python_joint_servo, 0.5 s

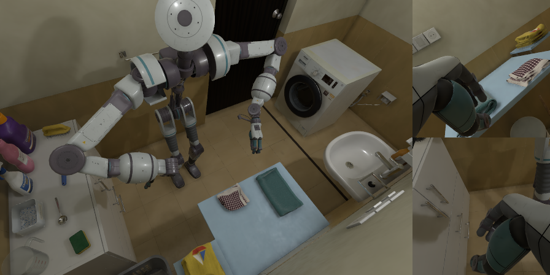R joints 97 66 -125 132 -104 91 107, 293 -405 878, 12 -66 -74, -87 29 -40, 40, tips 21 28 153, 30 88 154, 6 88 154. L joints 27 85 -61 133 -50 -28 113, 466 265 912, 46 -25 -85, -76 39 -52, 24, tips 21 -36 153, 30 -80 154, 6 -81 154. Torso joints 534. Base. Camera 851 -450 2055, -45 36 -82, 55 83 6
right.servo_j([1.692, 1.159, -2.177, 2.301, -1.823, 1.593, 1.874])
right.gripper.move(0.040)
right.move_thumb(0.021, 0.028, 0.153)
right.move_index(0.030, 0.088, 0.154)
right.move_middle(0.006, 0.088, 0.154)
left.servo_j([0.472, 1.483, -1.073, 2.322, -0.880, -0.488, 1.974])
left.gripper.move(0.024)
left.move_thumb(0.021, -0.036, 0.153)
left.move_index(0.030, -0.080, 0.154)
left.move_middle(0.006, -0.081, 0.154)
torso.move(0.534)
base.move(0.000, 0.000, 0.000)

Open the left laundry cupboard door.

right.servo_j([1.578, 1.248, -2.216, 2.258, -1.815, 1.654, 1.704])
left.servo_j([0.471, 1.482, -1.073, 2.320, -0.880, -0.488, 1.974])
left.move_index(0.030, -0.081, 0.154)
